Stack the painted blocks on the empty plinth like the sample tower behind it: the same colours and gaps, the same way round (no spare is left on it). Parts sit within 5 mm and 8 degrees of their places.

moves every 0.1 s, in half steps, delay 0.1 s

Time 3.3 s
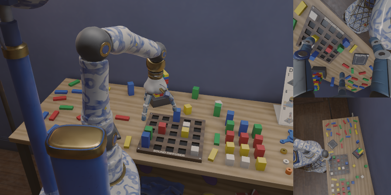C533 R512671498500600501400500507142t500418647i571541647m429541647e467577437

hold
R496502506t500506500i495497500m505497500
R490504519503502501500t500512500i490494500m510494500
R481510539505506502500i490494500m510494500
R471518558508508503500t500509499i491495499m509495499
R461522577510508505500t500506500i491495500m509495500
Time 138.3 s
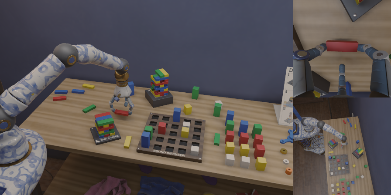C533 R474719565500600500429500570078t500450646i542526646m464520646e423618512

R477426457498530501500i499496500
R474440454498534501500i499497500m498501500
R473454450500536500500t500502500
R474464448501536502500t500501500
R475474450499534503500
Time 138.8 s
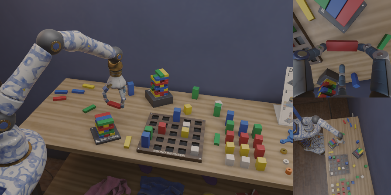C533 R467699553501600501453500588080t500449647i543526647m462522646e413600502

R475480452498536501500
R473482452498536501500i499498500
R473486450498534501500
R473492450498534501500
R475498452498534501500
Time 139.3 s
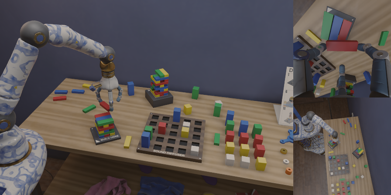C533 R461693541500600500481500598081t500449647i543526647m462522646e404591495

R477502455499532503500
R479506461501528502500
R486510473500520500500
R492512484498512501500
hold
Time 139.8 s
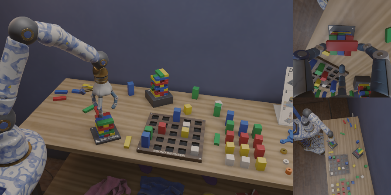C533 R454694528500600501512499599081t500449647i543526647m462522646e399586489

R499502498
hold
hold
hold
R501506502
R501516504500498500500
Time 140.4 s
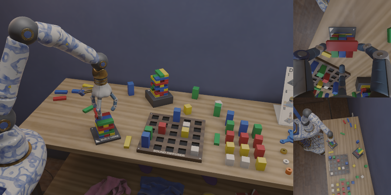C533 R453695527499600500514500599081t500449647i543526647m462522646e399586490

R501524502
R500526500t500501500
R500520500i500499500
R500514500t500499500i501500500
R500508500t500498500i501501500m499501500
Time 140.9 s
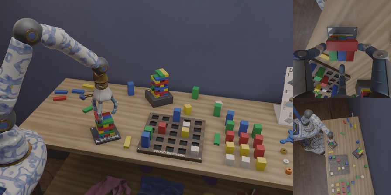C533 R454701528499600500513500599082t500449647i544526647m462522646e401588492

Ri502501500m498501500
Rt500497500i503501500m497502500
Rt500494500i505503500m493504500
Rt500495500m490506500
Rt500497500i504502500
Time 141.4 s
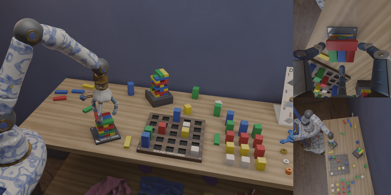C533 R454702528499600500513500599091t500443647i547528647m457525646e402588492

hold
hold
R500488500
R499474503
R494464519501496497500
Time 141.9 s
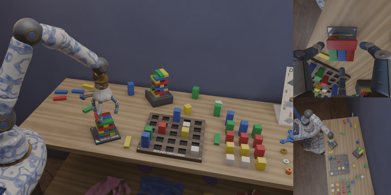C533 R454700528499600500513500599099t500442647i550529647m451529646e401588492

R486458542502490495500
R477466569503486492500
R470482590505482492500
R466496603505480492500
R464504603505480492500
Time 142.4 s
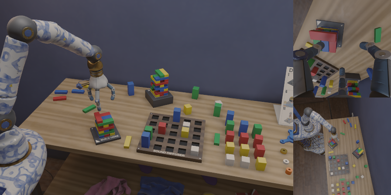C533 R448692545505600503501497600099t500442647i550529647m450529646e396586493

R466508601507480491500
R466512601507480491500
R466516603507480491500
R466518603509480490500
R466520601510480492500
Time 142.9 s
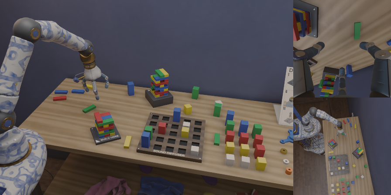C533 R439695574512599510481493598099t500442647i550529647m450529646e395592506

R467522598510480492500
R467524600510480492500
R467524600510480492500
R467526600510480492500
R467528600511480494500
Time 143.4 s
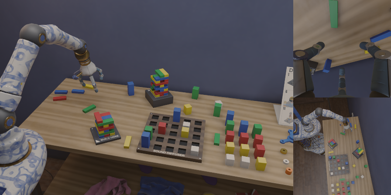C533 R431701599516597519465488593100t500442647i550529647m450529646e393602520

R467530600511480494500
R469530598511480494500
R469532599512480493500
R470534597513480495500
R472534590511482496500
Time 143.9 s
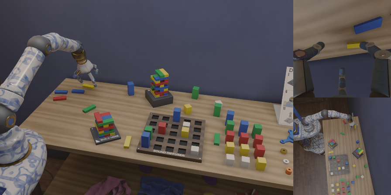C533 R421709626517594530447483583100t500442647i550529647m450529646e391620535

R474534583509484496500
R480530561507488497500
R490524536506492498500
R497512516
R500504506504498499500
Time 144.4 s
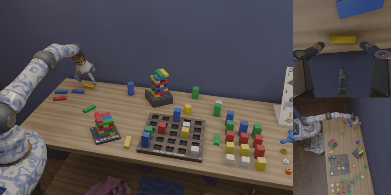C533 R415718646515591538436479574100t500442647i550529647m450529646e389641544

hold
hold
hold
hold
R502506499500502500500
R503516501t500505500i498499500m503498500
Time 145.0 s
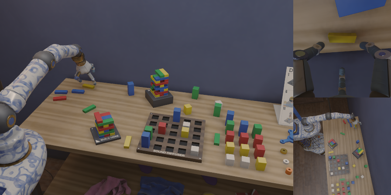C533 R415718646515591540436479574100t500442647i550529647m450529646e389641544

R501524502t500507500i496498500m505497500
R501526502
R500522500t500503500i496498500m505497500
R500516500i496498500
Ri496498500
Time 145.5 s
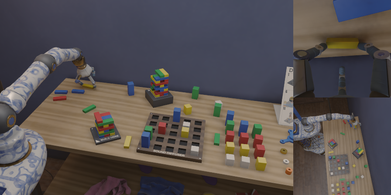C533 R415724646515591539436479574088t500448647i546527647m456526646e389645545

Ri500499500
Rt500504500i495497500m506497500
Rt500505500m506496500
R500498500t500505500i494496500m506496500
R500488500t500506499i494495499m505497499
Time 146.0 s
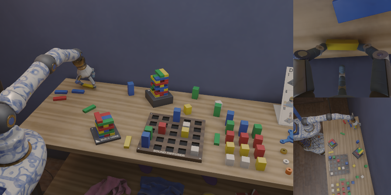C533 R415725646516591539436479574081t500450647i543526647m461522646e389646545

R502476495500502500500t500505499i496495499m502499499
R510470475500506500500t500504500i498496500m500501500
R521470454500510500500t500503500i499496500m498501501
R531468430498514501500t500502500m497502501
R538466413498516501500
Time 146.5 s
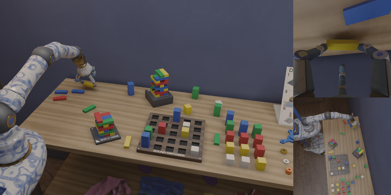C533 R419718639518590539441478577079t500450647i543526647m463522646e390635542

R538466404498518501500i498497500
R540468402498520501500t500502500i499497500
R540470402498522501500m499500500
R541470401498522501500i499498500
R542472403498520501500t500502500
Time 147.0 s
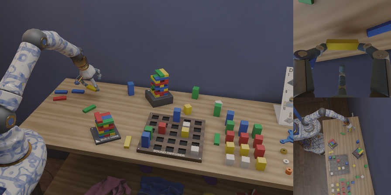C533 R429709613524590535456478587081t500450647i544526647m461522647e391610529

R542474403498520501500m499501500
R540474403498520501500
R540474403497520499500
R541474405497520499500
R541476405498520501500
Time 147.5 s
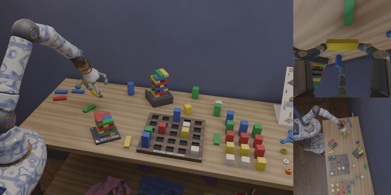C533 R441702586530590530473478594082t500450647i544526647m461523647e390596514

R542476403498520501500
R542478403498520501500
R541478405498520501500
R540478403498520501500
R542480403498520501500
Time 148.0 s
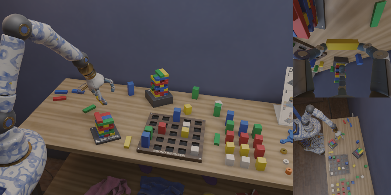C533 R452696559535591524491478597082t500450647i544526647m461523647e389587500

R542482403498520501500
R539486410498520501500
R533490419498518501500
R525496441499512498500
R516502464499508498500
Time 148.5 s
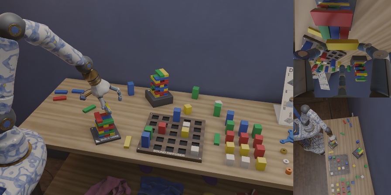C533 R463692535538591517508479597082t500450647i544526647m461523647e389582488

R507504485
hold
hold
hold
hold
R503506501
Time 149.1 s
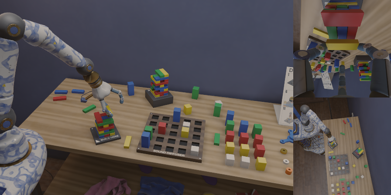C533 R464693532539591516510479597082t500450647i544526647m461523647e389582487

R503514501
R503522501
R500524500t500501500i498499500
R500520500i499500500
R500512500t500499500i501500500
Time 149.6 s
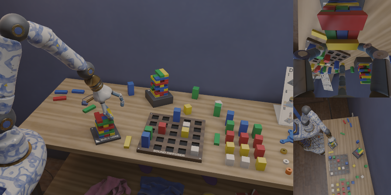C533 R464698532539591516510479597082t500450647i544526647m461523647e391584490

R500506500i502500500m499501500
Rt500498500i503501500m498501500
Rt500497500i503501500m497502500
Rt500494500i505503500m493504500
Rm491505500
Rt500496500i503501500
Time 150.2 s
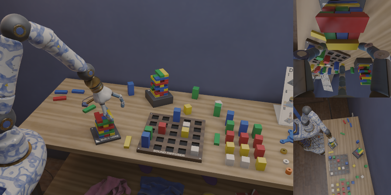C533 R465699532539591516510479597087t500447647i547528647m459524647e392584491

hold
R500498500
R500488500
R499474503
R487464516499496503500
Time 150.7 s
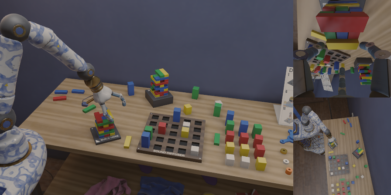C533 R465698532539591516510479597099t500442647i550529647m451529647e392584490

R470460533499488503500
R452470553498482505500
R437484571496478506500
R432496579496474506500
R428506581498472507500
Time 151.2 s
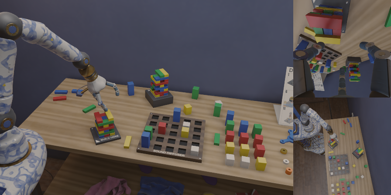C533 R454690543534592518499481598099t500442647i550529647m451529647e386582488

R429510578498474507500
R429514578496474506500
R431516578496474506500
R433520577496474506500
R431522578496474506500
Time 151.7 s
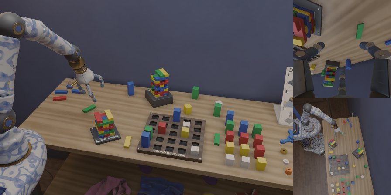C533 R434693565524595522475484595099t500442647i550529647m451529647e386584496

R430522580496474506500
R433522577496474506500
R433524577495474504500
R431526578495474504500
R430526576495476504500
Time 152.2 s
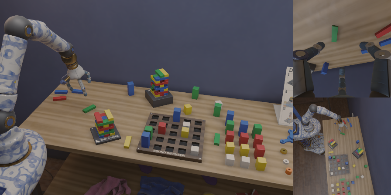C533 R415699587514597521453488587099t500442647i550529647m451529647e386592510

R432528575495476504500
R433530577495474504500
R435530576494474502500
R430532576496474501500
R430532576496476501500
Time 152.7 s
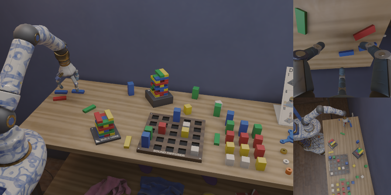C533 R396707608506598517434491574099t500442647i550529647m451529647e385606527

R434534574494476502500
R439536570496478501500
R445534564496480501500
R459526545498486501500
R478520527500492500500
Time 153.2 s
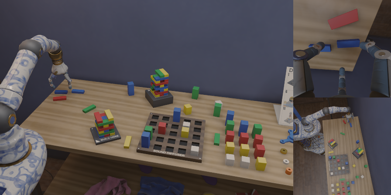C533 R378717627501599512419494558099t500442647i550529647m451529647e378629542

R490510512
hold
hold
hold
hold
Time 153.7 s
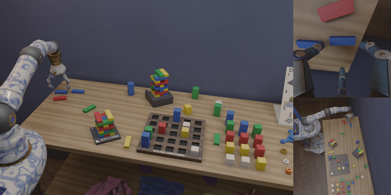C533 R375720631501599512417494556099t500442647i550529647m451529647e376636545

R500506500500498500500
R499516503t500504500i499499500m502498500
R499524503t500507500i497498500m504497500
R498528501t500506500
R499522498t500503500i497498500m505498500
